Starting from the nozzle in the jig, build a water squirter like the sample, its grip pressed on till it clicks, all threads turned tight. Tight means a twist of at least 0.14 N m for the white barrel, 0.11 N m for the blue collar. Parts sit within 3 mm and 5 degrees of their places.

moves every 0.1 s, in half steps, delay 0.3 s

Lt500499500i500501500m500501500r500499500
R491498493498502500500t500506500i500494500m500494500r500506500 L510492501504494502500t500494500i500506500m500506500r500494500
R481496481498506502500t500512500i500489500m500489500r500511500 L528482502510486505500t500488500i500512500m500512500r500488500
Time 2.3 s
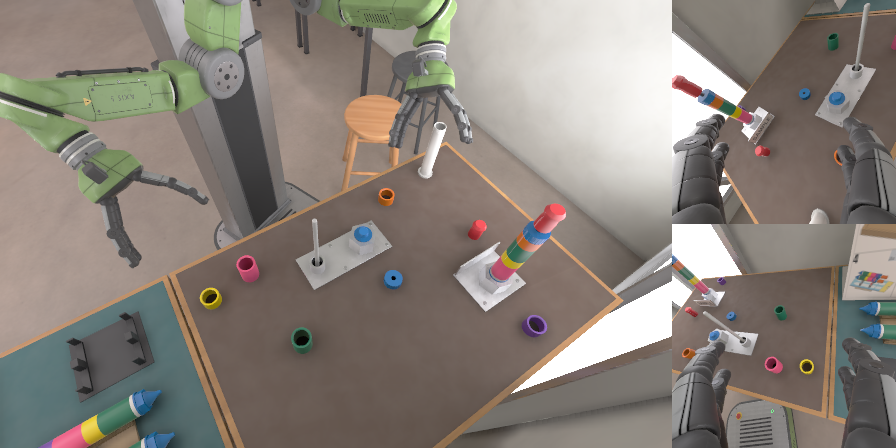C556 R429626337562569462432522430126t518426647i518574647m482574647r482426647e439603418 L550626393503565424416543533126t518574647i518426647m482426647r482574647e486594487

R468494466496512506500t500511500i500489500m500489500r500511500 L541478511519474509500t500488500i500512500m500512500r500488500
R455492451493518513500t500509499i500490499m500490499r500511499 L544480527525466510500t500491500i500511500m500511500r500489500
R448488443491522517500t500506500i500489500m500489500r500511500 L539486539529460514500t500494500i500511500m500511500r500489500
R448486443491526517500t500505500i500489500m500489500r500511500e489508491 L531492546529456516500t500495500i500511500m500511500r500489500e515486487
R448486443491526517500t500506500i500488500m500488500r500512500e496502496 L523498549529456516500t500495500i500511500m500511500r500489500e517500485
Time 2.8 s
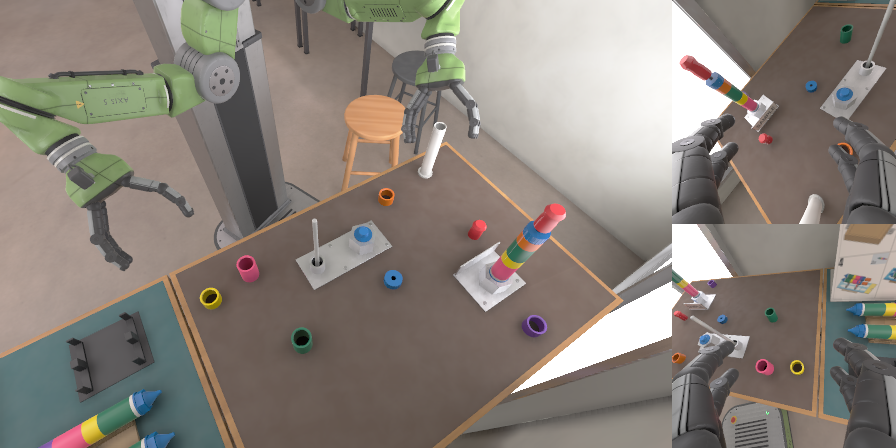C556 R424625332557570457427519434109t518438647i518562647m482562647r482438647e437604415 L556623395509572431410536525107t518562647i518438647m482438647r482562647e489592484

R448484441493524519500t500507500i500489500m500489500r500511500 L520500551527454518500t500494500i500511500m500511500r500489500e519498485
R456486447497520514500t500508500i500489500m500489500r500511500 L514506551527452520500t500492500i500511500m500511500r500489500e519494483
R467488460499514510500t500508500i500488500m500488500r500512500 L507510550530452522500t500492500i500511500m500511500r500489500e521494481
R480494475t500508500i500495500m500495500r500505500 L503516548530450522500t500491500i500512500m500512500r500488500e523496480
R491496491498504502500t500509500i500495500m500495500r500505500 L499520550528448524500t500491500i500512500m500512500r500488500e523490480
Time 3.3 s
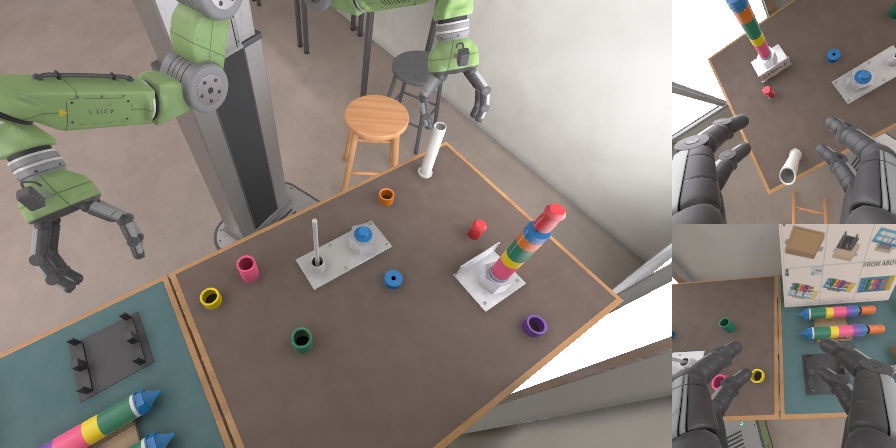C556 R410622316536574443413503450083t518448647i518546647m482546647r482454647e431605410 L564622408519589458402518494083t518553647i518454647m482454647r482546647e494589481

Rt500509500i500496500m500496500r500503500 L494530553526448526500t500491500i500505500m500505500r500495500e521492485
Rt500501500i500499500m500499500r500501500 L490540553524448526500t500490500i500505500m500505500r500495500e517490487
Rt500508499i500485497m500485497r500515497 L489546543522454523500t500489500
Rt500503500i500499500m500499500r500501500 L488546527515466517500t500492499i500515497m500515497r500485497
Rt500507499i500492499m500492499r500508499 L491534513509480509500t500498500i500502500m500501500r500499500
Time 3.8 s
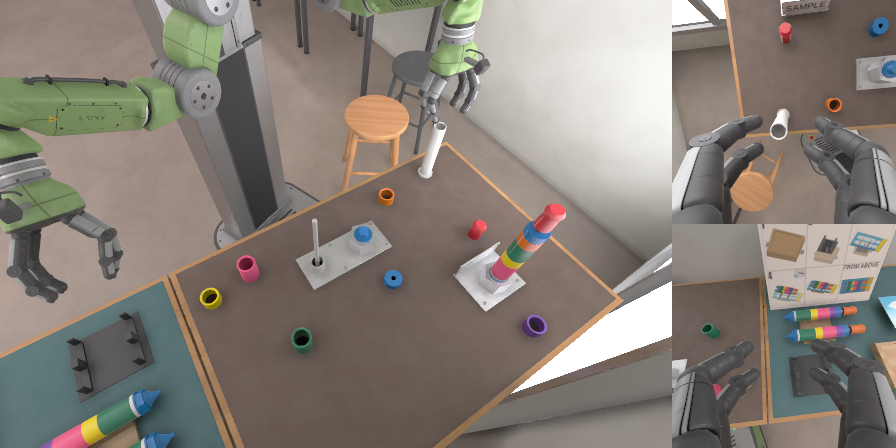C556 R407621311530574440411500455060t518461647i518537647m482537647r482463647e428606406 L563629422510599489412504453055t518539647i518468647m482468647r482532647e499587476

Rt500501500i500506501m500506501r500494501 L496514506504492504500t500496499i500504499m500504499r500496499
L498502502t500499500i500494501m500494501r500506501
hold
Ri500502500m500502500
hold
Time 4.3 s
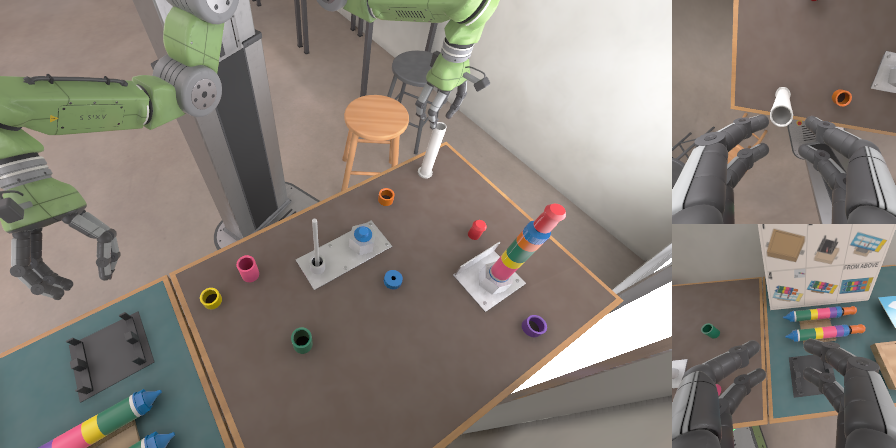C556 R407621311530574440411500455050t518466646i518531646m482531646r482469646e429605406 L562637427500600500424500435038t518529646i518475646m482475646r482525646e502586475

hold
R498498504 L498498502
hold
hold
L500500502
L502512504
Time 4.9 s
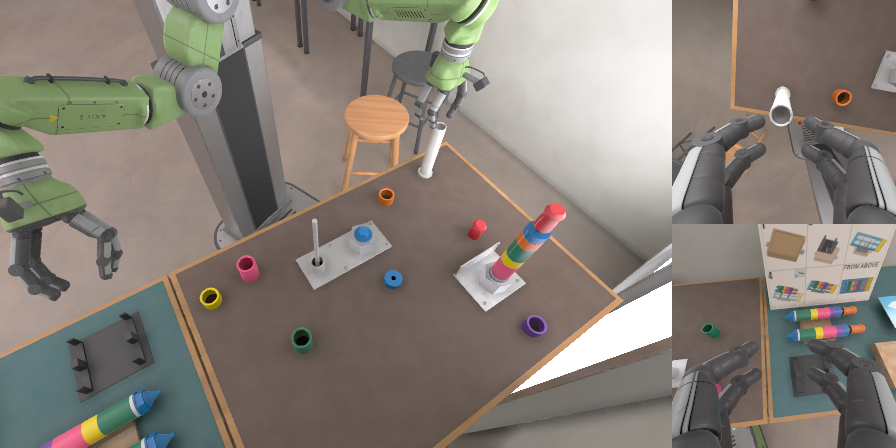C556 R407621311530574440411500455053t518465646i518535646m482535646r482465647e429605406 L561637427500600500424500435042t518529646i518471647m482471647r482529647e501586475

L504524506
L504538506
L502544504
L500540502
L498528502
L498514502
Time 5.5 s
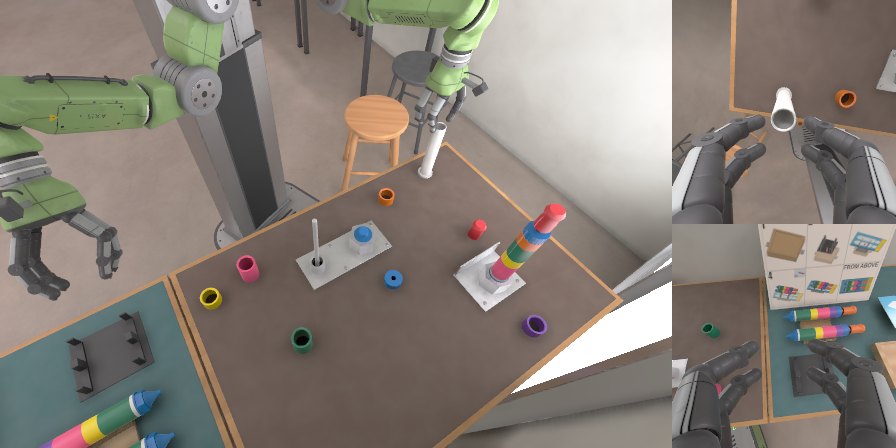C556 R407621312530574440411500455053t518465646i518535646m482535646r482465647e429605406 L562642428500600500424500435042t518529646i518471647m482471647r482529647e502588475

hold
hold
Lt500498500i500503500m500503500r500497500
Lt500492500i500508500m500508500r500492500
Lt500494500i500505500m500505500r500495500
Lt500495499i500508498m500508498r500492498
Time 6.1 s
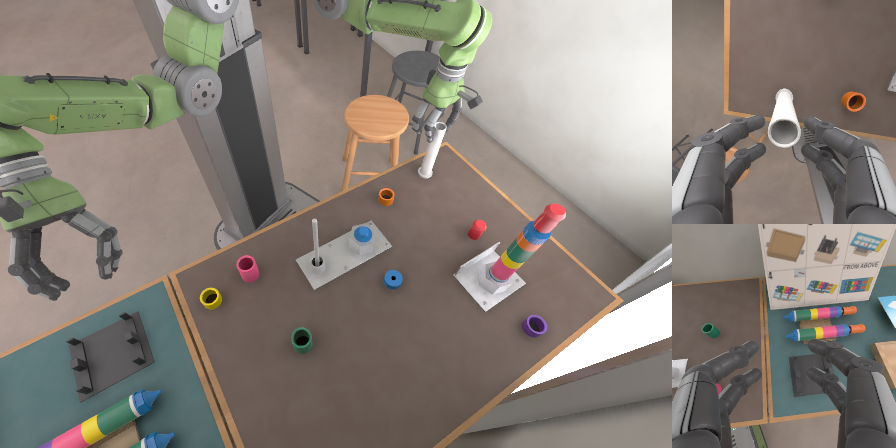C556 R407621312530574440411500455053t518465646i518535646m482535646r482465647e429605406 L562648428500600500424500435042t518529646i518471647m482471647r482529647e501591475

Lt500499500i500502500m500502500r500498500
Lt500496500i500504500m500504500r500496500
Lt500501501i500498501m500503501r500497501
Lt500499499i500503499m500503499r500497499
Lt500492497i500513495m500511496r500489496
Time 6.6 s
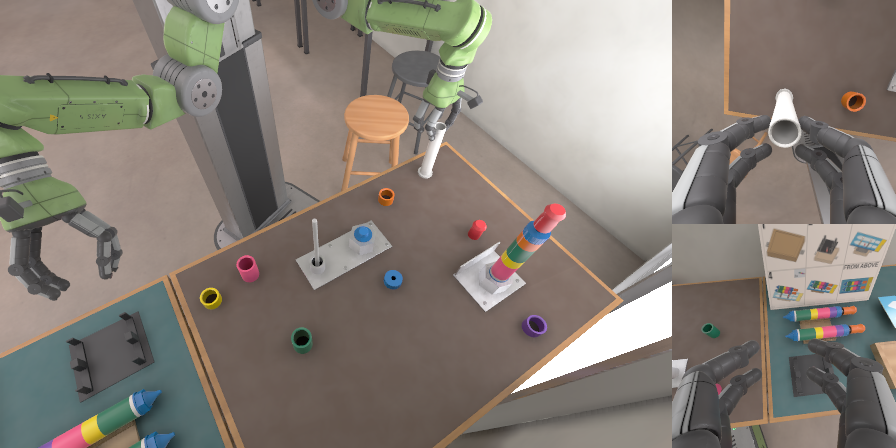C556 R407621312530574440411500455053t518465646i518535646m482535646r482465647e429605406 L562648428500600500424500435028t518523646i518478646m482479646r482521646e501591475

Lt500483494i500524491m500521491r500479491
Lt500482494i500525490m500521491r500479491
hold
Lt500482493m500510496r500490496
Lm500509496r500491496
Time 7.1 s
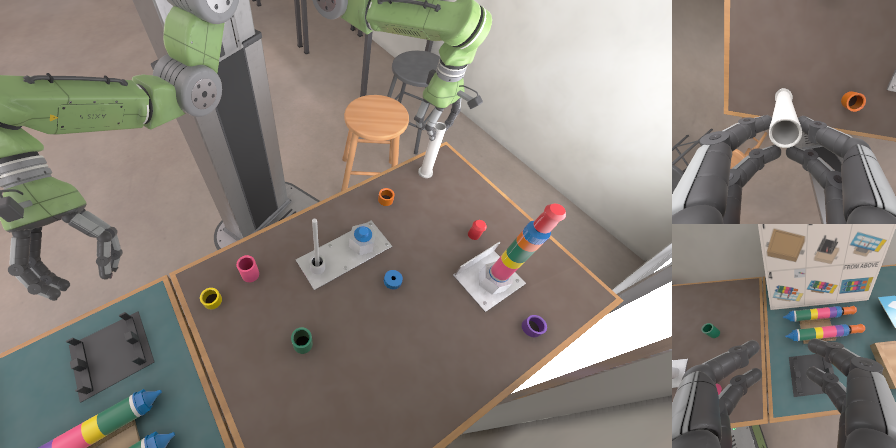C556 R407621312530574440411500455053t518465646i518535646m482535646r482465647e429605406 L562648428500600500424500435024t518520646i518481646m482493641r482507641e501591475

Lt500483494i500524491
L498496502t500484494i500523491m500508496r500492496
L498484500i500522492m500507497r500493497
L496472494t500486495
L482468477i500521492m500506498r500494498
L465468458t500487495i500520493m500505498r500495498
L450468437
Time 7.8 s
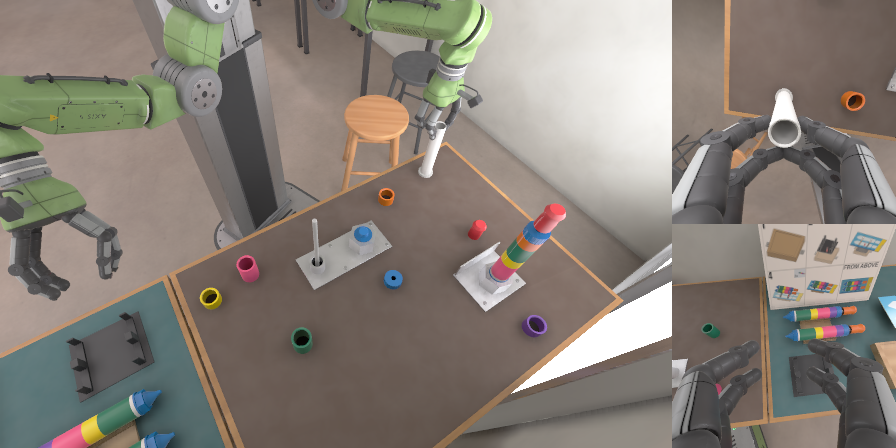C556 R407621312530574440411500455053t518465646i518535646m482535646r482465647e429605406 L562647428500600500424500435023t518520646i518480646m482494641r482506641e501590475

L441468426i500518493m500504498r500496498e498486476
L436470418t500488496i500518494m500503499r500497499e500486470
Re500500500 L436470418498498502500i500517494e502482466
L436470418
L434472420t500489496m500502499r500498499
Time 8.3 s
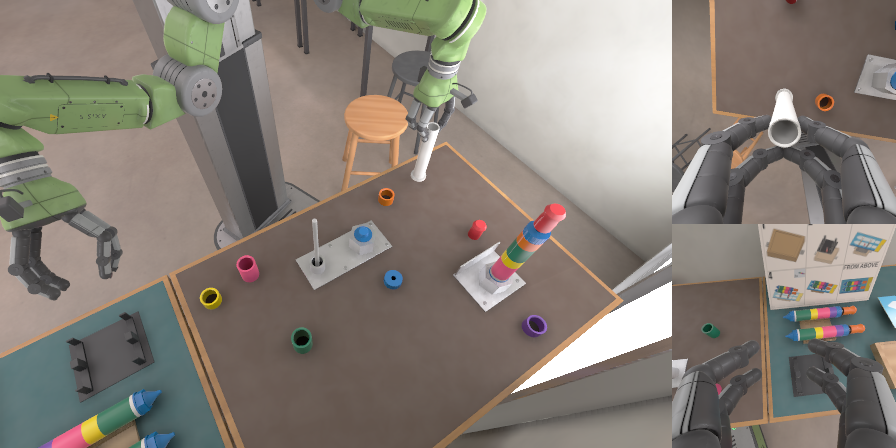C556 R407621312530574440411500455053t518465646i518535646m482535646r482465647e429605406 L552639415501600500424501435024t518520646i518480646m482494642r482506642e500586472

L434474420500498500500i500516494
L432478420i500516495
L430482419i500515495m500502499r500498499
L432486420e492488444
L437490426
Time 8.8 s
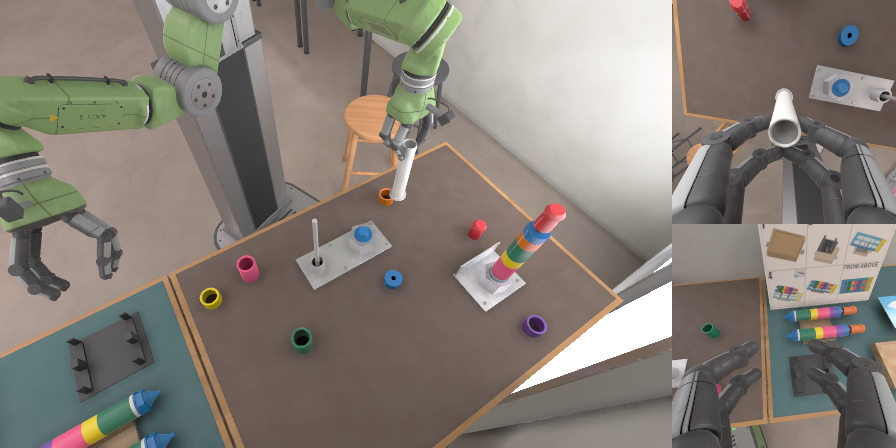C556 R407621311530574440411500455053t518465646i518535646m482535646r482465647e429605406 L535632393501600501425501434024t518520646i518480646m482493642r482507642e500580461

Re493516490 L443494434
Re495514492 L461502455e494490472
Re498508496 L478512477e495504484
L492510495
L498500500
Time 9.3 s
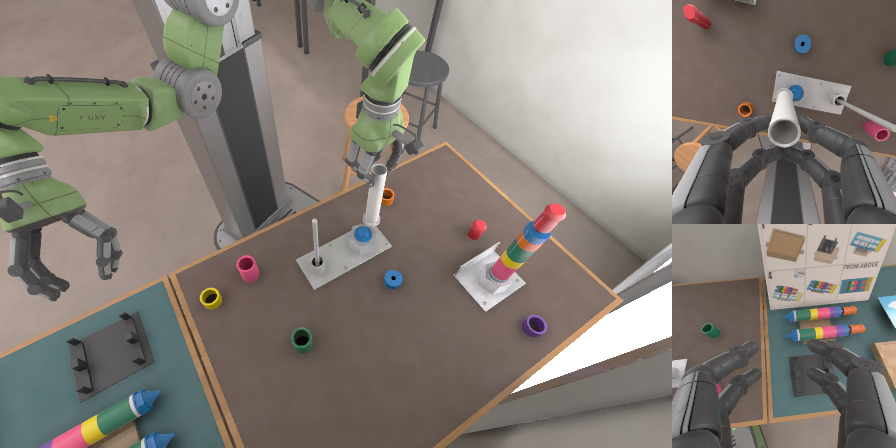C556 R407621311530574440411500455053t518465646i518535646m482535646r482465647e428606406 L518629372501600501425501434024t518520646i518480646m482493642r482507642e498575446

L500498504498498500500
hold
hold
L500506500
L500512500
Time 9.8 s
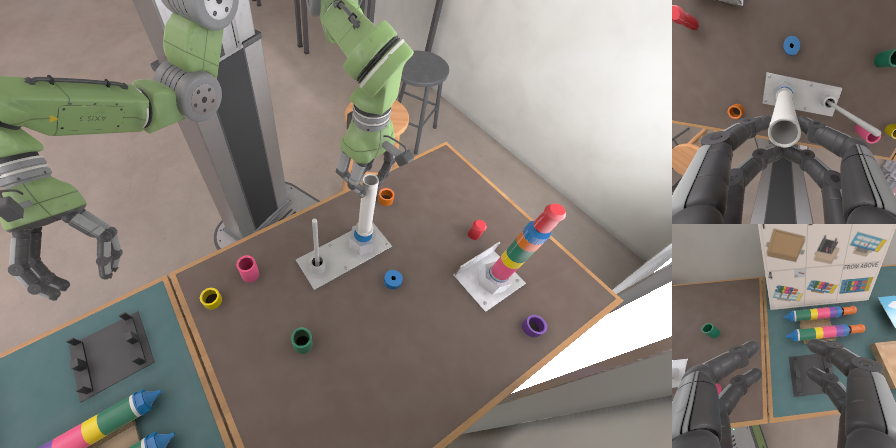C556 R407621312530574440411500455053t518465646i518535646m482535646r482465647e428607406 L515630369500600500425501433024t518520646i518480646m482493642r482507642e497576443

L500514502
L498510502
L498510504
L500510504
hold
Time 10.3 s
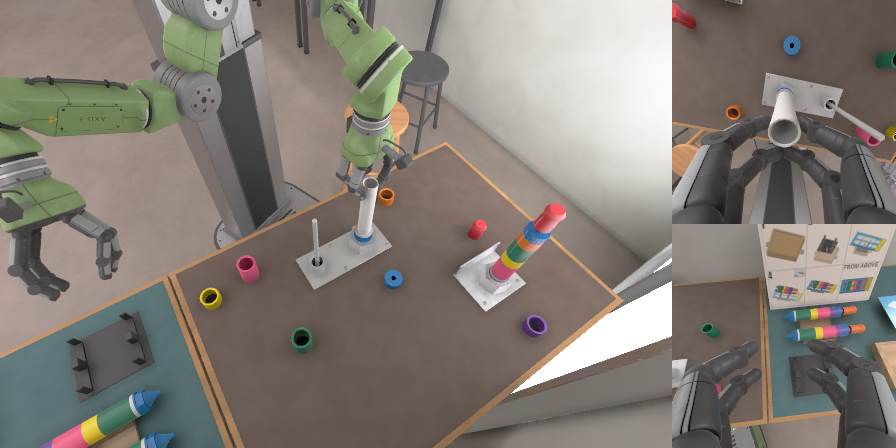C556 R407621311530574440411500455053t518465646i518535646m482535646r482465647e428607405 L515633368500600500426501433024t518520646i518480646m482493642r482507642e498577443

L500502504500508500500
L506502506500546500500
L513502509500588500500
L517502509500610502500
L517504507500616502500
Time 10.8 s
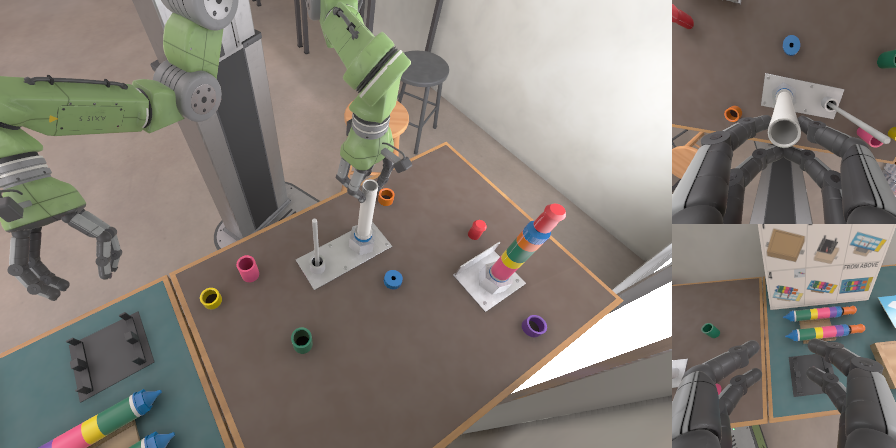C556 R407621311530574440411500455053t518465646i518535646m482535646r482465647e428607405 L515634368500600500424500435024t518520646i518480646m482493642r482507642e497578443

L516502503500616500500
L516502499500614500500
L516502495500614500500
L514502493500616500500
L509502491500616500500
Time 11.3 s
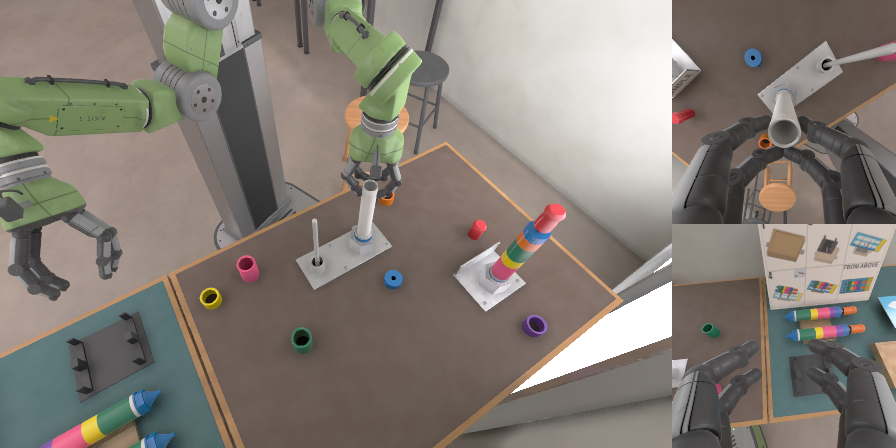C556 R407621311530574440411500455053t518465646i518535646m482535646r482465647e428607405 L519634369500600499402500521024t518520646i518480646m482493642r482507642e499581444

L507504489500616498500
L505502486500614498500
L501502486502614500500
L497502486500616500500i500517494
L493502486500616500500
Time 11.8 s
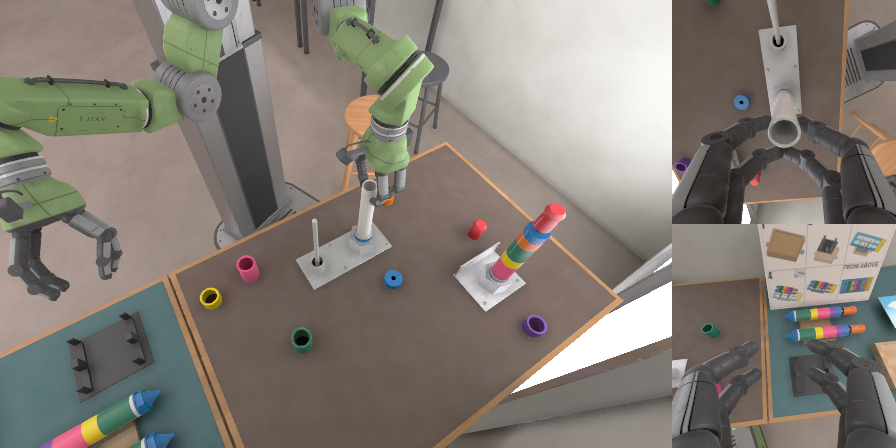C556 R407621311530574440411500455053t518465646i518535646m482535646r482465647e428607405 L522635366500600499469501595024t518520646i518480646m482493642r482507642e501584440

L489502489500614500500
L487502491500614500500
L485502493498616500500
L482502495498616500500
L482502499500616498500
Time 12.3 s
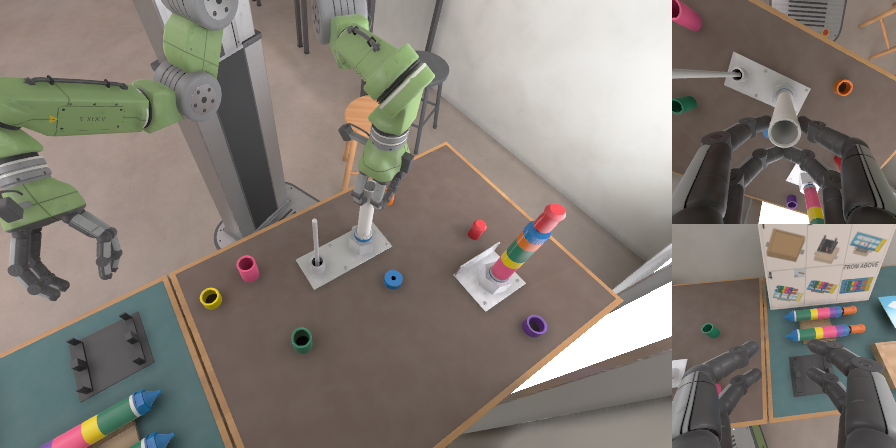C556 R407621311530574440411500455053t518465646i518535646m482535646r482465647e428607405 L521635362500600500565500576024t519520646i518480646m482493642r482507642e502586435

L482502503500616498500
L482502507500616500500
L483504511500614502500
L485502513500614500500
L487502517500616500500
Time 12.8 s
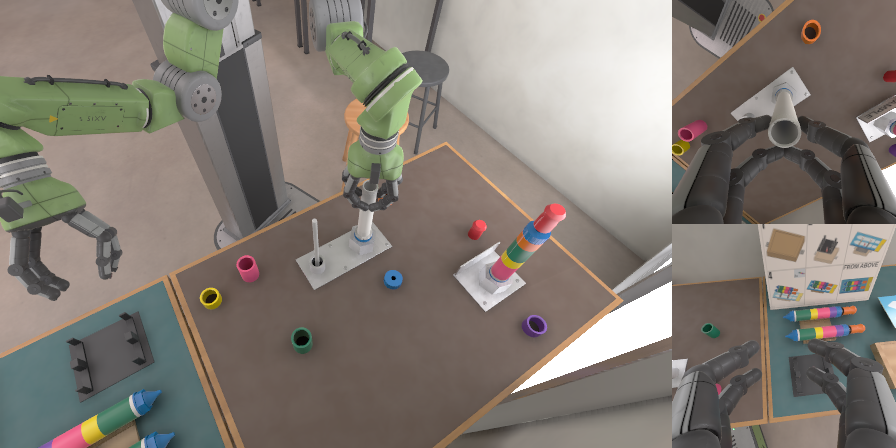C556 R407621311530574440411500455053t518465646i518535646m482535646r482465647e428607406 L517635361500600500598500482024t519520646i518480646m482493642r482507642e500588434

L491504519500616500500
L493504520500616500500
L497502520500616500500
L501502520500608502500t500492497i500513496
L501504514500570502500t500497499i500504499m500501500r500499500
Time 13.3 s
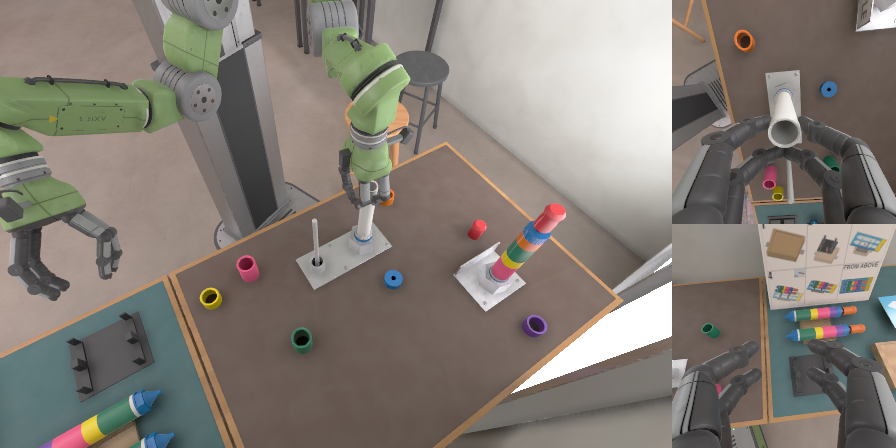C556 R407621311530574440411500455053t518465646i518535646m482535646r482465647e428607406 L514635363500600500534500406024t519520646i518480646m482493642r482507642e498593436

Lt500501500i500499500m500499500r500501500
Lt500501500i500499500m500498500r500502500
Lt500502500i500499500m500498500r500502500
Lt500502500i500498500m500497500r500503500
Lt500504500i500496500m500496500r500504500
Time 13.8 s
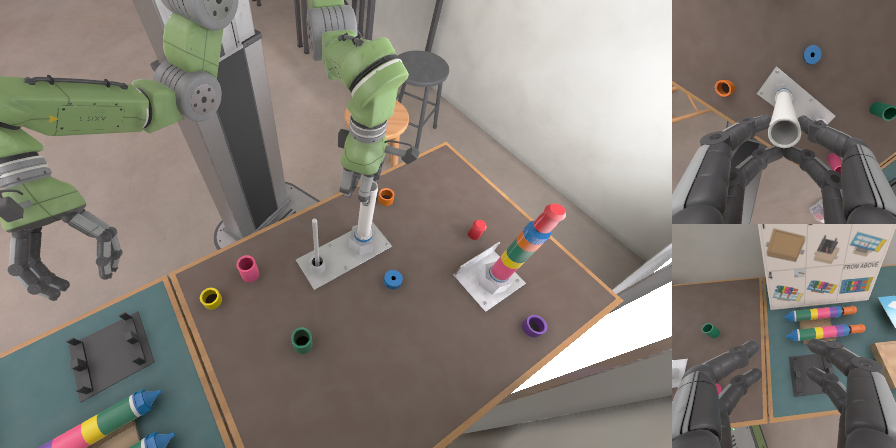C556 R407621311530574440411500455053t518465646i518535646m482535646r482465647e428607405 L514635367500600499464500407026t519521646i518479646m482493643r482507643e498596439

hold
Lt500501500i500498500m500494501r500506501
Li500501500m500490503r500510503
Li500501500m500489503r500511503
L500498502m500491503r500509503
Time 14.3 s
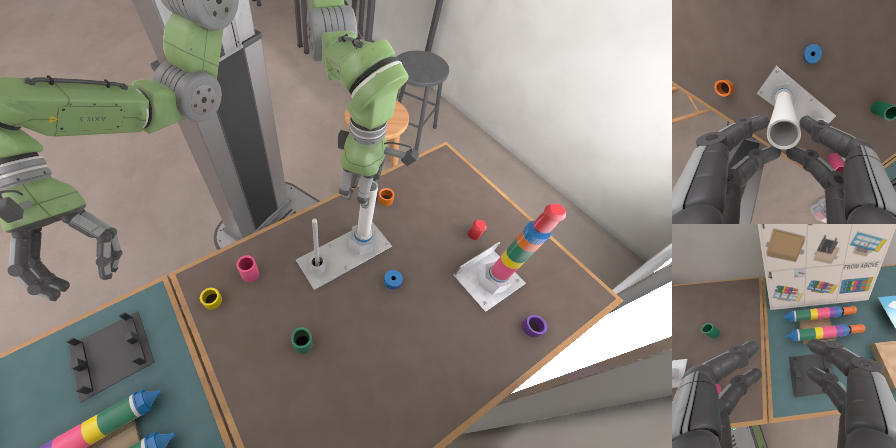C556 R407621311530574440411500455053t518465646i518535646m482535646r482465647e428607405 L514636367500600500464500407034t519525646i518475647m482489643r482511642e498596439

hold
Lm500497501r500503501
hold
hold
hold
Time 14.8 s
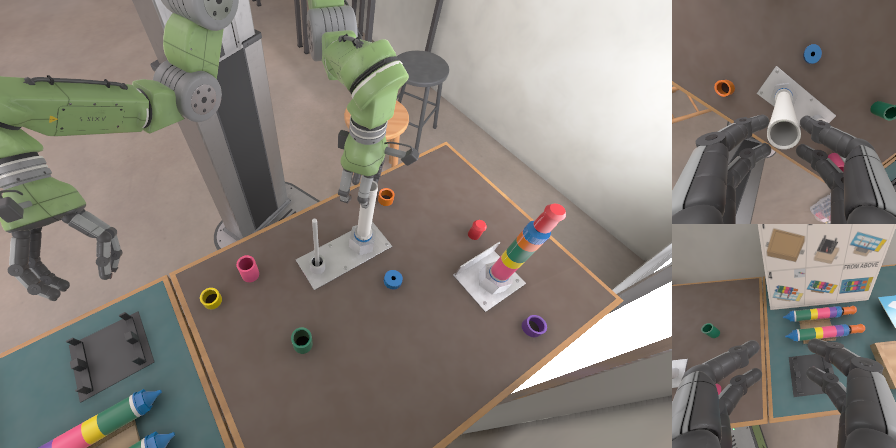C556 R407621311530574440411500455053t518465646i518535646m482535646r482465647e428607405 L514636367500600500464500407033t519525646i518475647m482476646r482524646e498596439

L500498504
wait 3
L498498496500456500500
L497498490500412500500
L499498486500394500500
L501498488500394500500
L505498488500392500500
L509498489500392500500
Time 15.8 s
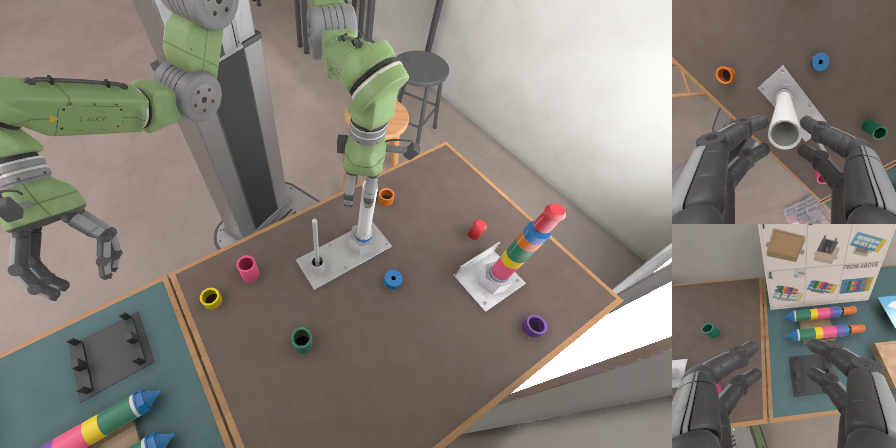C556 R407621311530574440411500455053t518465646i518535646m482535646r482465647e428607405 L514635365500600500494500400033t519525646i518475647m482476646r482524646e498595438

L511498491500392500500
L514498493500394498500
L516498497500392498500e506488496
L516498499500392500500e508492497
L516498503498392500500
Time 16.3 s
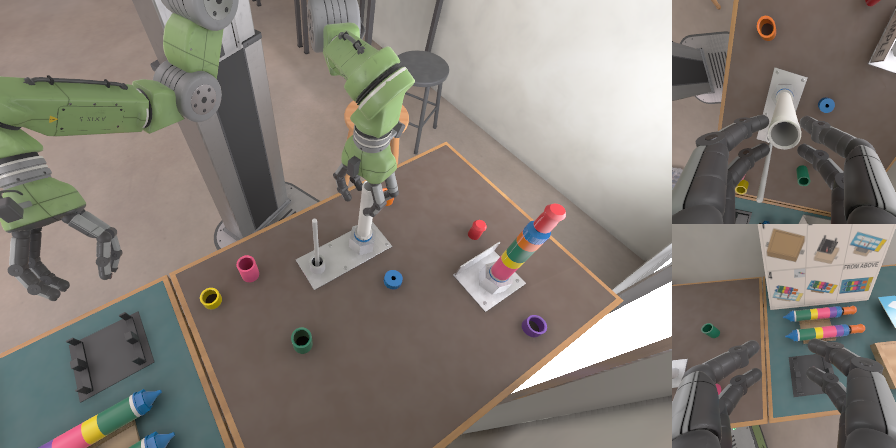C556 R407621311530574440411500455053t518465646i518535646m482535646r482465647e428607406 L515635362499600500580501439033t519525646i518475647m482476646r482524646e499589435

L516498505500392500500
L513500509500394500500
L513498511500392500500
L511498515500392500500
L509496517500392498500
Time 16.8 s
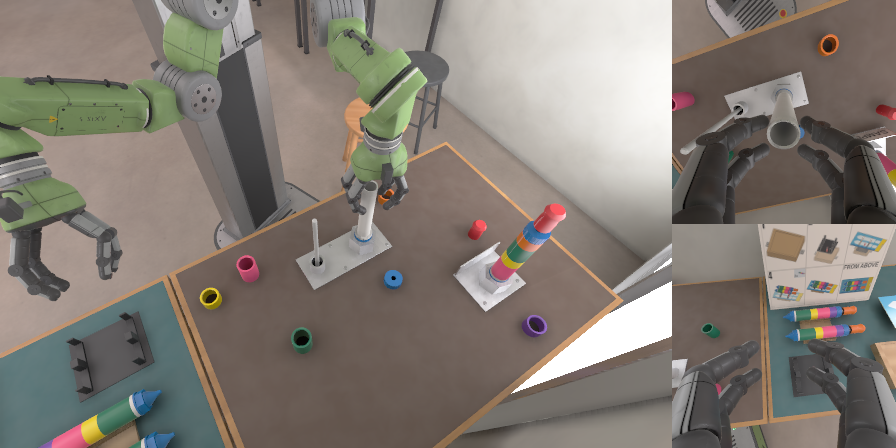C556 R407621311530574440411500455053t518465646i518535646m482535646r482465647e428607406 L520635361500600500594500533033t519525646i518475647m482476646r482524646e501586435

L505500520500392500500
L503500520500392500500
L499498518500392500500e497496514
L495498518500392500500
L493498517500392500500
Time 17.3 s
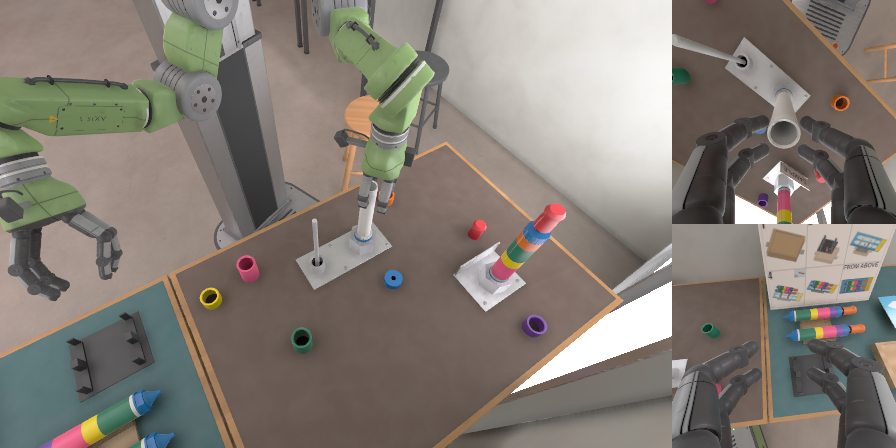C556 R407621311530574440411500455053t518465646i518535646m482535646r482465647e428607406 L522635364500600500524500597033t519525646i518475647m482476646r482524646e501582438

L491498517500392500500
L487498515500394500500
L485498513500392500500
L485498509500392500500
L484498505500392500500
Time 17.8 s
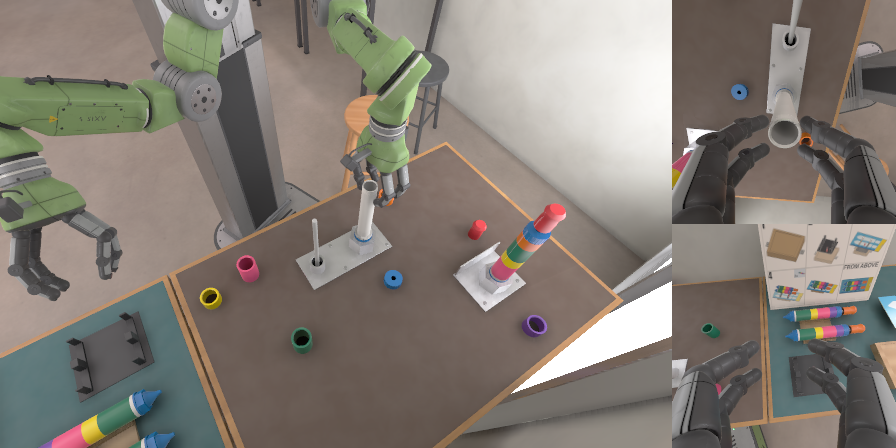C556 R407621311530574440411500455053t518465646i518535646m482535646r482465647e428607406 L521635368500600500432500574033t519525646i518475647m482476646r482524646e500579442

L484500501500394500500e494488500
L486498499500400500500t500498500i500503500m500503500r500498500e494492498
Re500500500 L490498501500436500500t500496500i500505500m500505500r500495500e496492498
L496498502500476500500t500496500
L498500504500496500500t500496500i500505500m500505500r500495500
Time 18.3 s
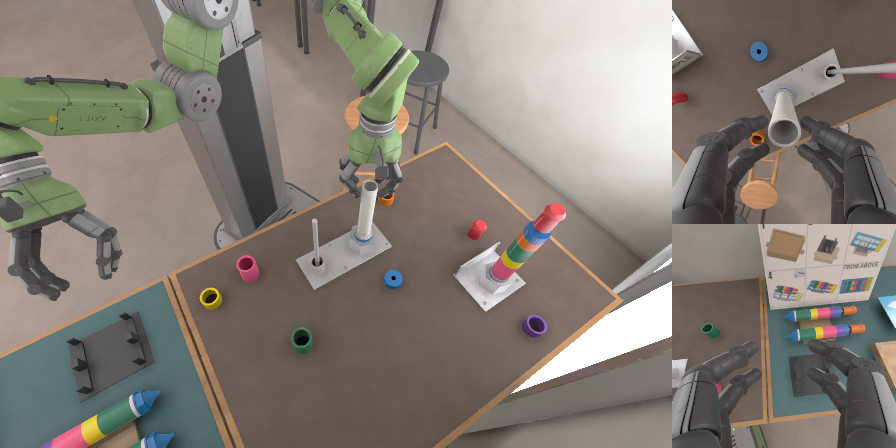C556 R407621311530574440411500455053t518465646i518535646m482535646r482465647e428607406 L517635370500600500401500485033t519525646i518475647m482476646r482524646e498575444

Lt500498499i500504499m500504499r500497499
Lt500491497i500514495m500512496r500488496
Lt500485494i500522490m500520491r500480491
Lt500483494i500524490m500520491r500480491
L500498502500508500500t500482494i500525490m500514494r500486494
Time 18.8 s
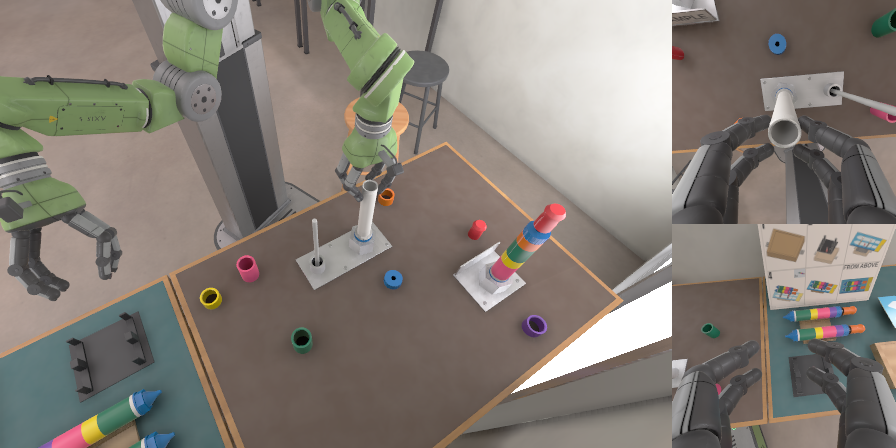C556 R407621311530574440411500455053t518465646i518535646m482535646r482465647e428607406 L516635369500600500410500457026t519522647i518479647m482482646r482519646e498574444

L506500504500546500500t500482493
L514500505500588500500
L516500505500610500500t500484494i500524490m500508496r500491496
L518502501500614500500t500485495i500522492m500507497r500493497
Re500500502 L516502497500614500500t500486495i500521492m500506498r500494498e507522491
